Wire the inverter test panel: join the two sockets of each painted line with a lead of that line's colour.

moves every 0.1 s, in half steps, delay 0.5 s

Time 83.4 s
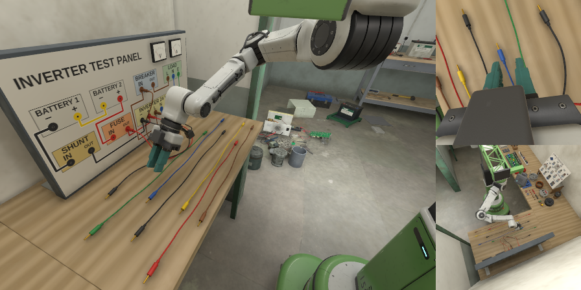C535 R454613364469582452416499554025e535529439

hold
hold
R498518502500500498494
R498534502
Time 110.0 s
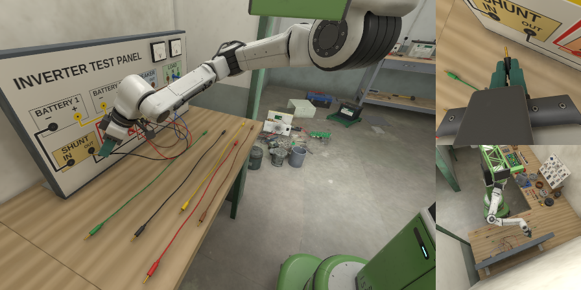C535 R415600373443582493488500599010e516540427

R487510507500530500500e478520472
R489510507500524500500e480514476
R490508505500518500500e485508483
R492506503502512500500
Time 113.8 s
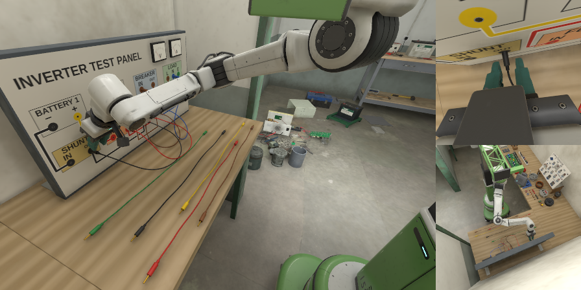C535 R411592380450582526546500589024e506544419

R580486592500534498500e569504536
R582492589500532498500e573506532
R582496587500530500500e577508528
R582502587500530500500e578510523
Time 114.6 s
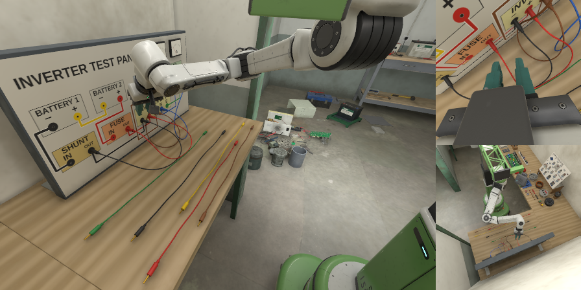C535 R442580414467582546582501558024e532544434

R585520581500534500500e574512502
R585528579500536500500e570516496
R583532575500536500500e561520491
R574540564500538498500e547524488
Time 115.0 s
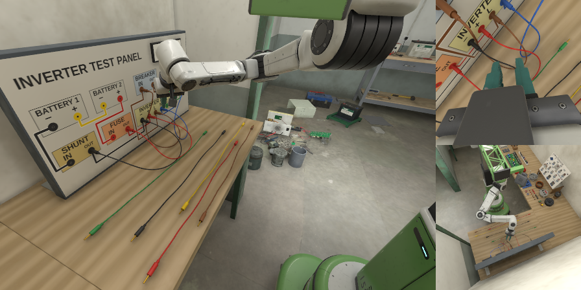C535 R460582432478582552592500539024e550546438

R567548553500540498500e533528485
R551556538502540500500e517532483
R540564525502540500500e500540478
R525578510500540500500e484546475
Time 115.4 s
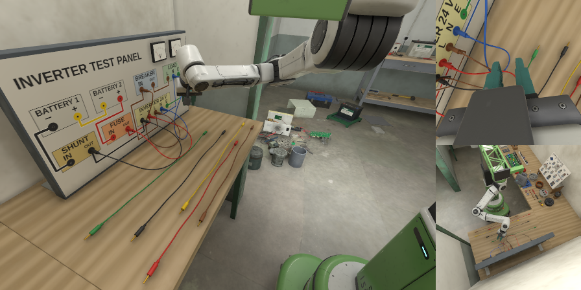C535 R478587449491582556599501514024e565549437

R512588499500538500500e472548472
R504582496502530500500e470544472
R499570494500522500500e474534476
R498552496500514500500
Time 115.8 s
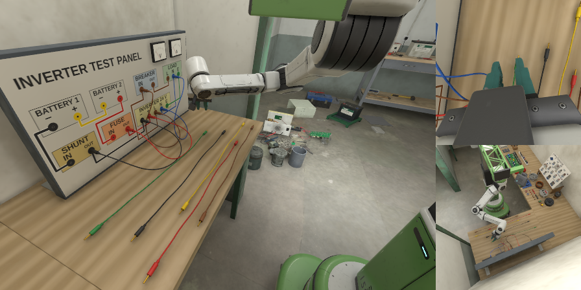C535 R489599458508582556599500485024e569556433

R498534498500508500500
R500516498500504500500
hold
hold
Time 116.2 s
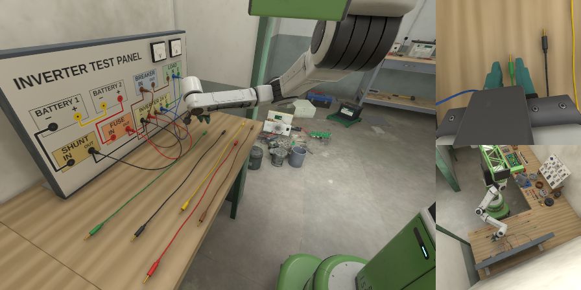C535 R491616458521582553593500462024e563565428

hold
R498516500500500500494
R496532500
R498534498
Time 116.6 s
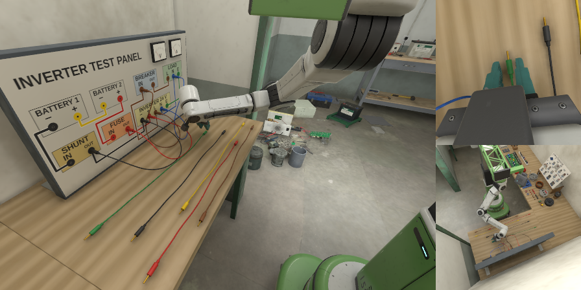C535 R491621457524582552591500459024e562567426

R500524500
R500518500e498500500
R500512500
hold
hold
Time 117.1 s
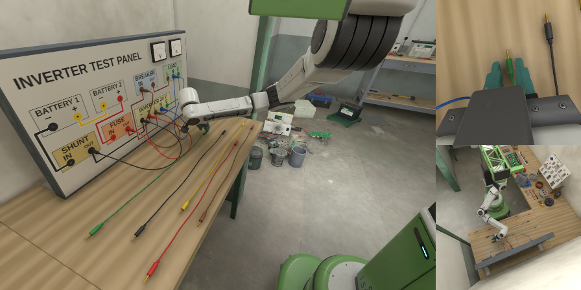C535 R490626457524582552591500458024e561569425

R500500500502500500482
hold
hold
hold
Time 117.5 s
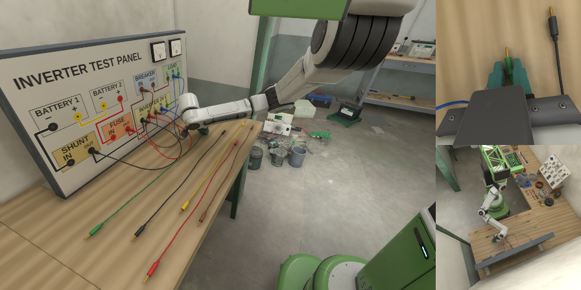C535 R490629457524582552591500459018e561569424

hold
hold
hold
hold
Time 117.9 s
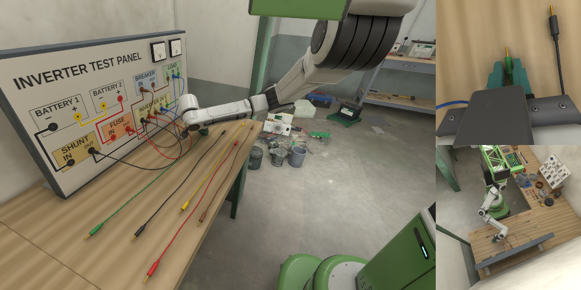C535 R490629457524582553591500459018e560569424

R500482500
R500466500500498500500
R492458501500486500500
R484456503500474500500
R474454506500468500500e510464527
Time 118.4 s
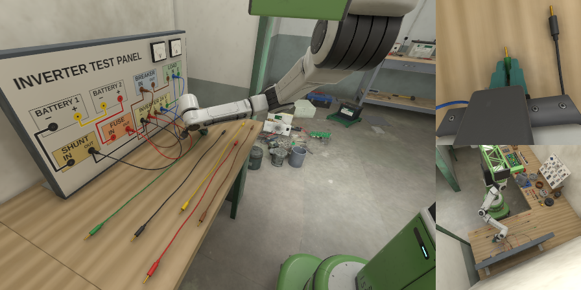C535 R490629457524582553591500459011e560569424

R468456507500466500500e507460530
R463456509500464500500
R461458511498462500500
R457460514498462500500
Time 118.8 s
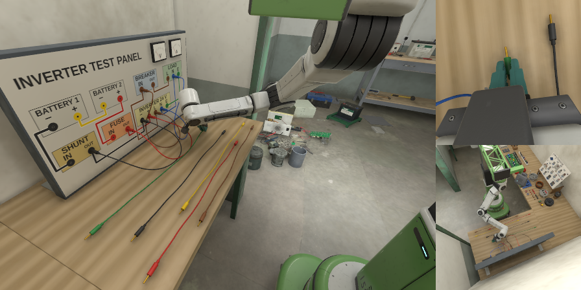C535 R488621457518582555595500468011e562566427

R457464514500464500500
R457468514500464500500e500462520
R459474514500464500500e504462518
R465478513500464502500e507466515
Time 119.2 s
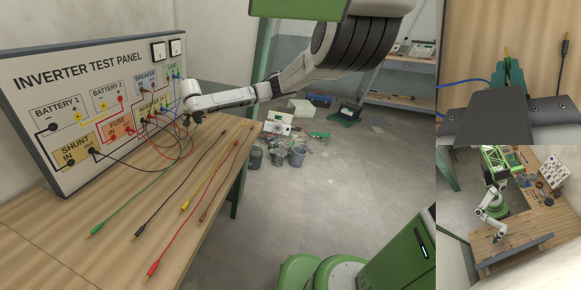C535 R481612459504582557600500493011e563558432

R471484511500462502500e513472513
R477488510500462500500e519474510
R481492510500464500500e521476508
R485494507500464500500e523478508
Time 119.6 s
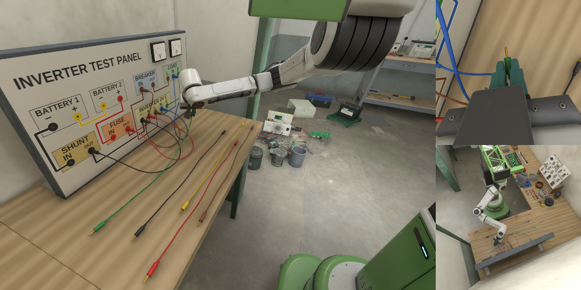C535 R472605462489582556598500520011e563550436

R489496507500464500500e525478508
R489496507500464500500e523478506
R487496507500464502500e519474506
R485500507498464502500
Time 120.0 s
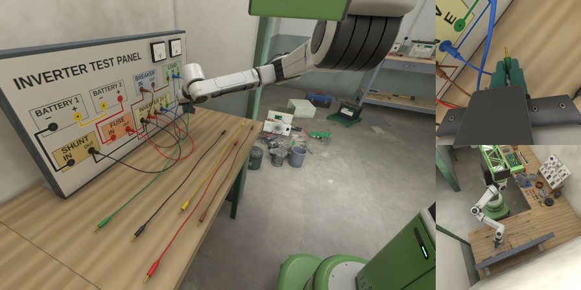C535 R466603465474582551589500546011e566545439

R483500510500462500500
R477502512500462500500
R469500515500464500500
R467500517500470500500
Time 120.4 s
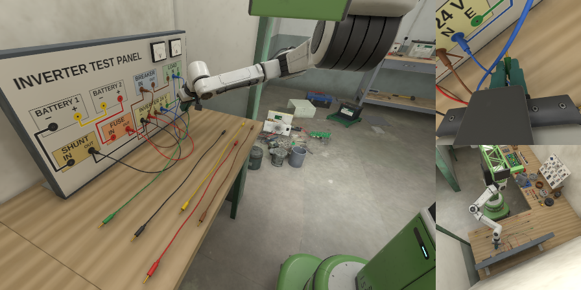C535 R463602466461582542574500567011e570540440

R467500517500476500500
R473502512500484500500
R479502510500490500500e474478506
R488500505500494500500e484488503
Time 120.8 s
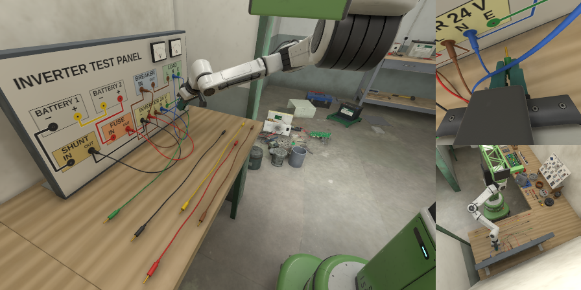C535 R459603469451582530553500585011e570534442

Re498496500
hold
hold
hold
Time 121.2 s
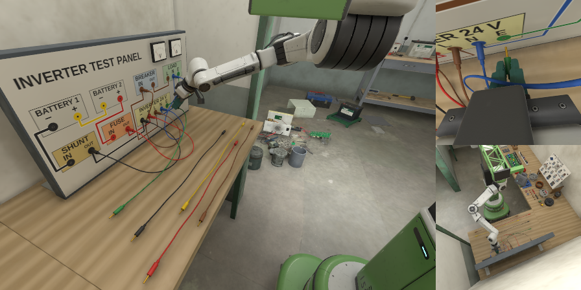C535 R453603471447582523541500591011e564529444

hold
hold
hold
hold
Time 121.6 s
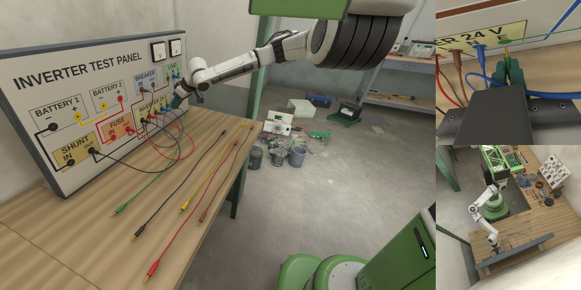C535 R452603472447582523540500592011e563529444

hold
R494500503
R489500507
R483500508
R483498510500502500500
R483498508
R485498507
R483498510
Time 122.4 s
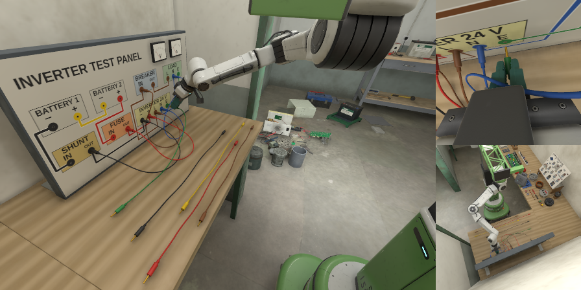C535 R451603472447582523540500592011e562529444

R483498510502500504500
R481498510
R479498510503500506500
hold
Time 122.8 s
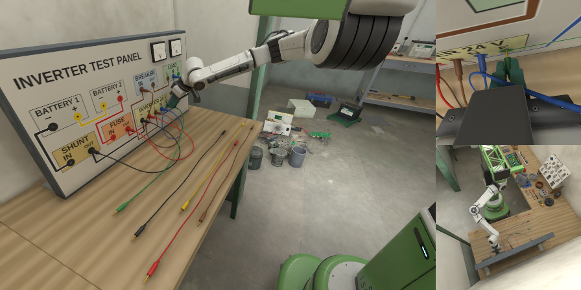C535 R448603474448582523541500591011e558529444

hold
hold
hold
R492498503502500504500
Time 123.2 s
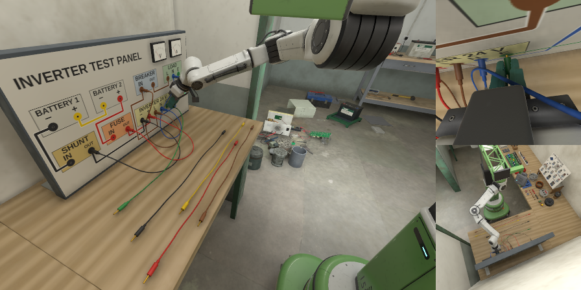C535 R447603474448582523541501591011e557529443

R498498500502500500514
hold
hold
hold
hold
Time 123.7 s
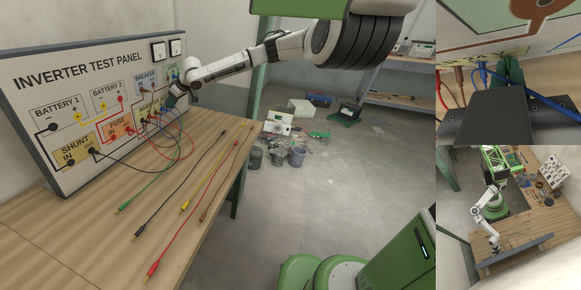C535 R446603475448582523541501591011e557529443

hold
R502496500e502492502
R512482495
R519464492
